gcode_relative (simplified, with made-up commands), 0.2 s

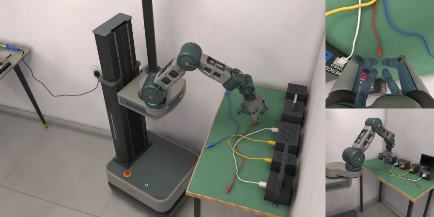R 585 161 74, 12 39 -91, -49 82 28, 23, tips 0 -21 157, 21 0 157, 0 21 157, -22 0 158. Camera 1088 -1201 1401, -47 58 -67, 81 59 -6

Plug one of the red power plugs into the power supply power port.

G91 G1 X1.7 Y2.2 Z-17.2 A0.0 B0.0 C0.8 S23.6
